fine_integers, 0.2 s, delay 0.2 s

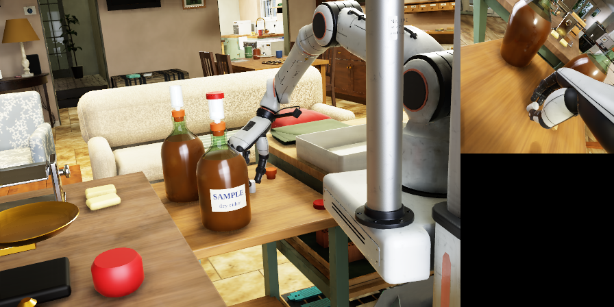R 674 266 42, 0 0 -100, -38 93 0, 20, tips 22 46 176, 34 87 178, 9 87 178, -14 57 92, -30 56 83. Base. Camera -729 451 531, 96 -9 -27, -11 -99 -8
67396,26599,4194,6062,-30782,-47,1965,2180,4624,17601,3357,8725,17768,900,8712,17757,-1405,5693,9206,-3006,5553,8309,0,0,0

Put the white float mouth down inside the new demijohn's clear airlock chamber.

67398,26606,4198,6062,-30783,-47,1521,2196,4836,17592,3357,8532,17697,901,8466,17657,-1395,5844,8473,-2951,5727,7764,6,5,1
